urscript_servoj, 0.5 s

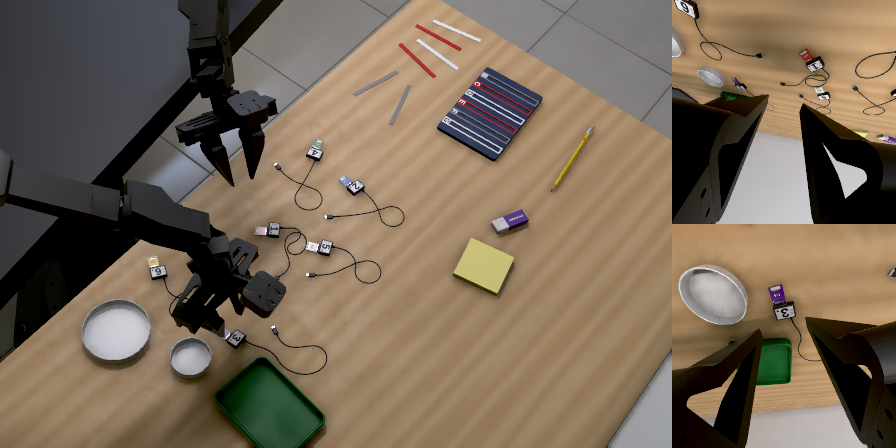R joints 33 31 85 -11 53 40, 508 -213 56, 25 -1 -97, 3 100 -1, 42. L joints 60 32 76 -24 41 48, 405 -28 124, 49 -33 -80, 47 88 -8, 31. Camera 875 -709 1279, -22 50 -84, 86 51 7
servoj([0.5794, 0.5419, 1.4865, -0.1875, 0.9179, 0.7024]) # right
rq_move(93) # right
servoj([1.0536, 0.5602, 1.3307, -0.4150, 0.7082, 0.8335]) # left
rq_move(135) # left

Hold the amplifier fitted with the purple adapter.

servoj([0.5793, 0.5447, 1.4862, -0.1880, 0.9156, 0.7024]) # right
servoj([1.1087, 0.7288, 1.2467, -0.7735, 0.4295, 1.0545]) # left
